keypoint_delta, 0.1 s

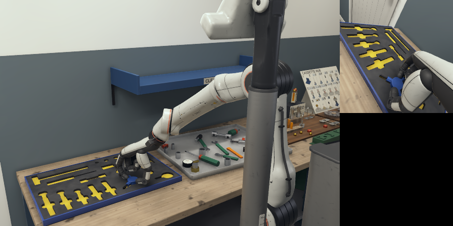R -145 597 1070, -8 99 -8, -88 -3 48, 18, tips 25 39 155, 24 94 156, 9 63 89, -15 61 79, -31 59 72. Base. Camera 1436, 0 29 96, 100 1 0

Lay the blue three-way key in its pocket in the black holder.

R501500502501500494494499499t499498500i500502500m500500500r500501500l501499500
